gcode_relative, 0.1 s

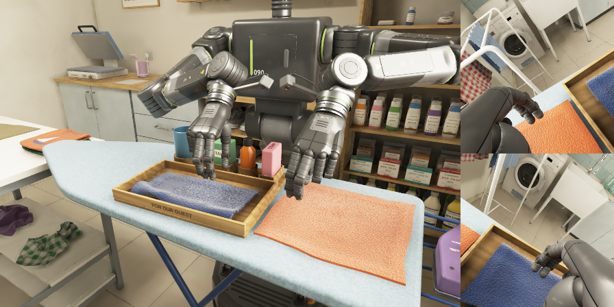R 501 53 957, 5 9 -99, 100 0 5, 51, tips 15 13 124, 24 80 125, 7 79 125, -10 40 66, -21 39 60. L 502 237 959, 6 -10 -99, -100 -1 -6, 51, tips 15 -14 124, 23 -80 125, 6 -80 125, -10 -40 66, -21 -39 60. Base. Camera 1017 378 1234, -81 -46 -37, -48 87 -2

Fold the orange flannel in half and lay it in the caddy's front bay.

T1 G91 G1 X-9.4 Y20.8 Z-0.3 A0.3 B0.1 C-0.5 S51.2
T2 G91 G1 X-8.6 Y20.2 Z-0.8 A-0.4 B-0.2 C-0.4 S50.8
